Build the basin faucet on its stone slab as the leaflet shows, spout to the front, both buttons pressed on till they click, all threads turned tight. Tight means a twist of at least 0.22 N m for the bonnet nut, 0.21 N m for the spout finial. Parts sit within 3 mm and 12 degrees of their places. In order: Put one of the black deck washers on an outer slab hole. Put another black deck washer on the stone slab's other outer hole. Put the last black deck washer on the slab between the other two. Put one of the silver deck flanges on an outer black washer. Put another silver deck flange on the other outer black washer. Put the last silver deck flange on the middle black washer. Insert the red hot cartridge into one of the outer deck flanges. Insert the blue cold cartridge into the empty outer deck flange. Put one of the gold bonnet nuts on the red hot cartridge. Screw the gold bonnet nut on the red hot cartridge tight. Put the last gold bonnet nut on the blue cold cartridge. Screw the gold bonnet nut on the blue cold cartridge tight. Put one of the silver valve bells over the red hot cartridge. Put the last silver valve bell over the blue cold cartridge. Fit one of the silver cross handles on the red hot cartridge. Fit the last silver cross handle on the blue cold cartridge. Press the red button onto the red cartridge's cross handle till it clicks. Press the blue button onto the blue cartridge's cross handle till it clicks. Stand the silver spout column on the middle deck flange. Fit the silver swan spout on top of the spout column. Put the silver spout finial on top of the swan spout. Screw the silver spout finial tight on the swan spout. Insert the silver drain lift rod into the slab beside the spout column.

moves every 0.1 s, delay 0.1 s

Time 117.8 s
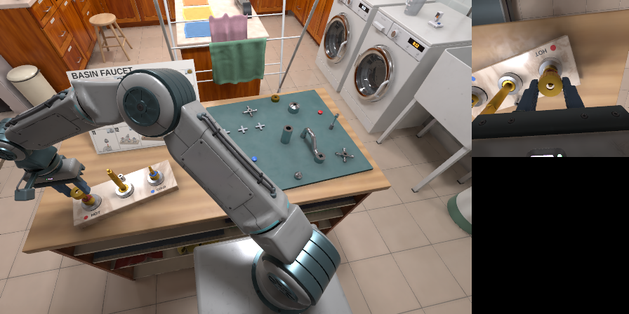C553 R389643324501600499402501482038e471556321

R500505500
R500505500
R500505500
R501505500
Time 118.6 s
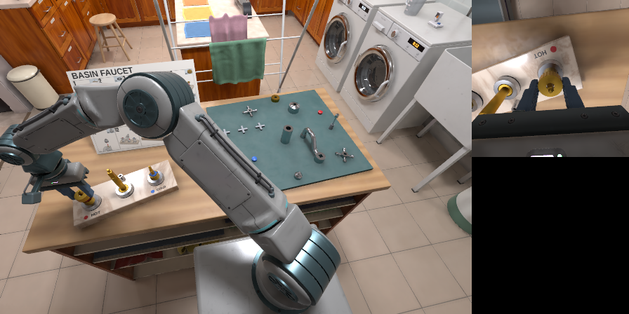C553 R389648324501600499402501482038e470558322

R501505500
R500505500
R500505501
R500505501
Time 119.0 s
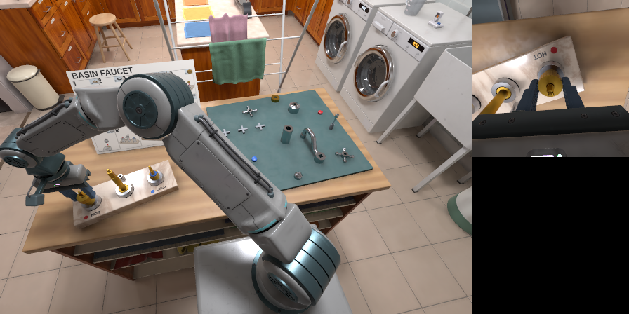C553 R389650324501600499402501482038e470558322

R500504500
R501503499
hold
hold
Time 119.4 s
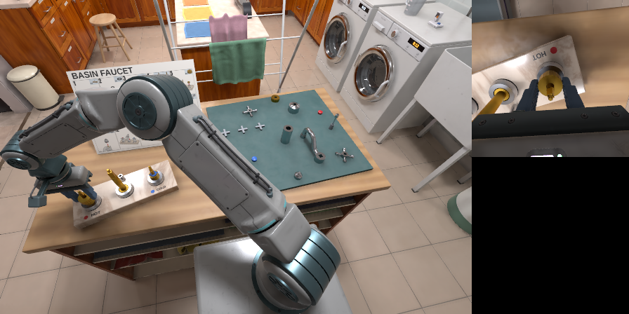C553 R388652324501600499402501482038e469559322

R501501500500522500500
R501501500500543499500
R501501499500552499500
R500501499500553499500
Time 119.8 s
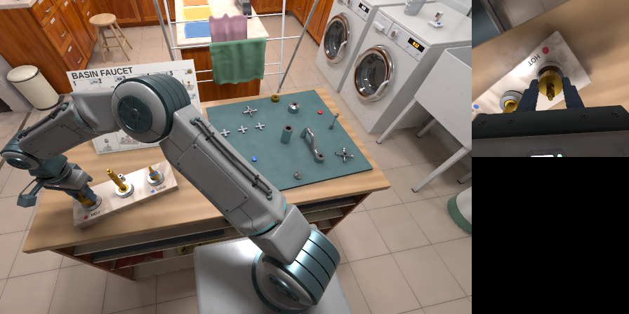C553 R388652324501600499402501521038e469558320

R500501499500553499500
R500501499500552499500
R500501499499552499500
R500501500499552499500
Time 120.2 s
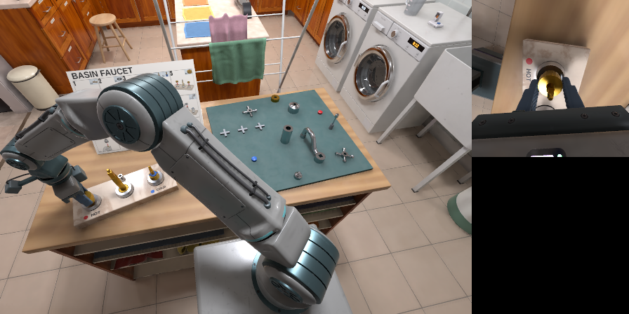C553 R389652324500600499445501584038e467555314

R499501500499553499500
R499501500499553499500
R499501500499552499500
R499501500500552499500
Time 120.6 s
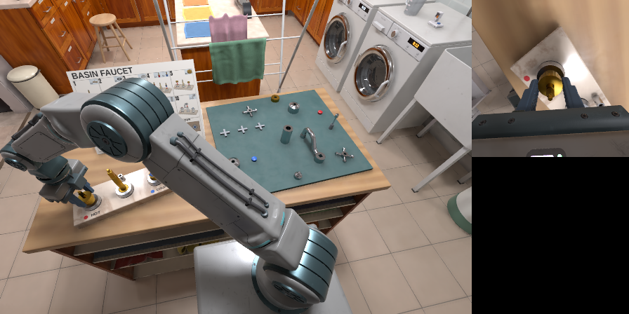C553 R389652324501600499520501598038e465553308

R499501500500553500500
R499501500500553500500
R499501500500552499500
R499501500500552499500
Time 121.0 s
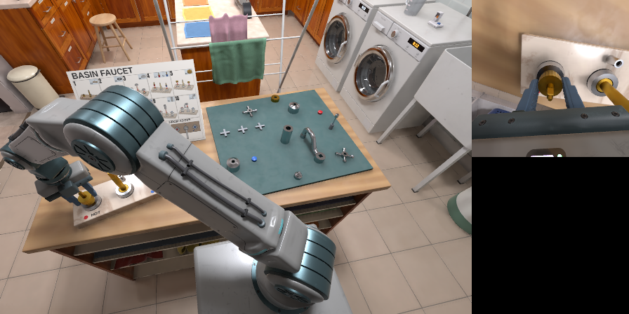C553 R389652324501600499583500556038e462552302

R500501500500553499500
R500501500501553499500
R500501500500552499500
R500501500500552499500
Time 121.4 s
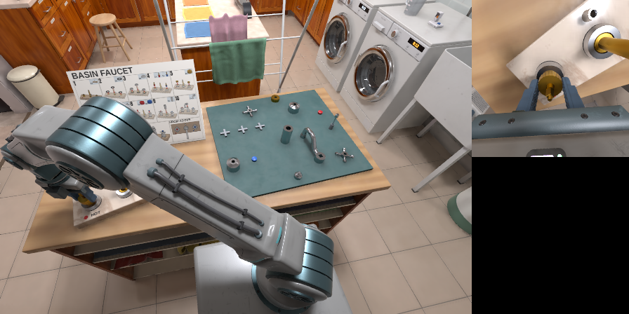C553 R389652324500600499598500481038e461552295

R500501500500552498500
R500501500500553498500
R501501500499553499500
R501501500499550499500
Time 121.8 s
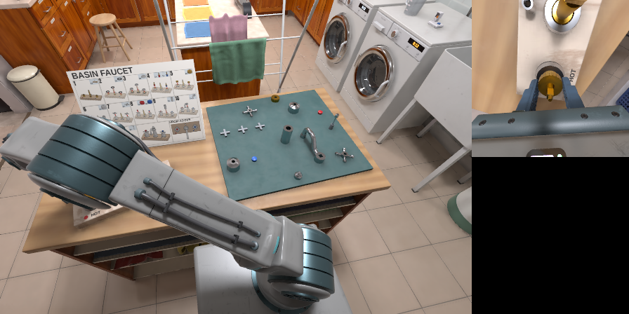C553 R388652324501600499557499418038e458553289

R501501500499540499500
R501501499499529499511
R501501499499516499500
R500501500499503499500
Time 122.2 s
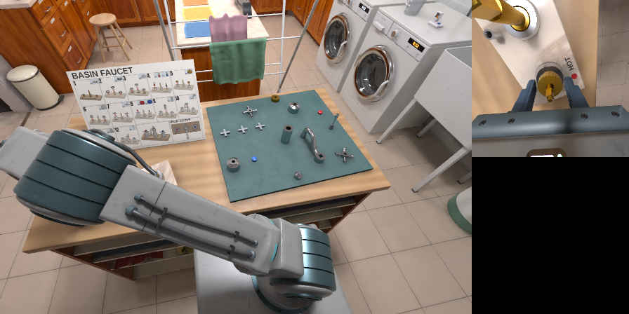C553 R389653324501600499507499400049e456554285

R500500501500479500500
R501500500500457501500
R501499500500446501500
R500499500500445501500
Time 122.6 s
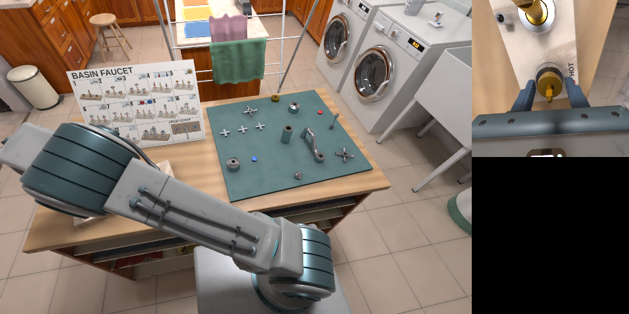C553 R389653324501600499545499411049e457554287

R500500500500445500500
R500500500499445500500
R500499500499444500500
R500499501500444501500
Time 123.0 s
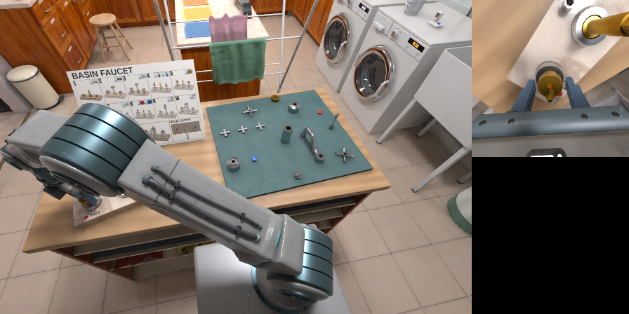C553 R389653324501600499596498472049e459553293

R500500500500445501500
R501500500500445501500
R500500501500445500500
R500499501500445500500
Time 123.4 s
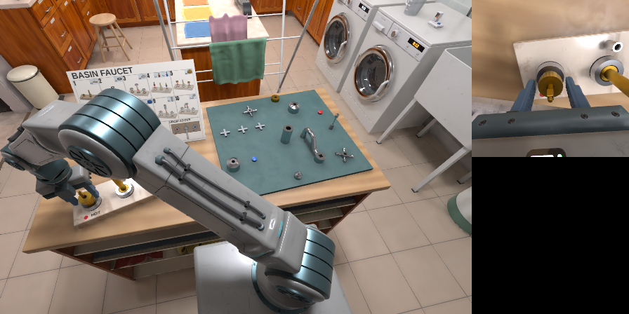C553 R389653324501600499586500551049e462552300

R500500500499445500500
R501500500499445501500
R501500500500445501500
R501500500500445501500
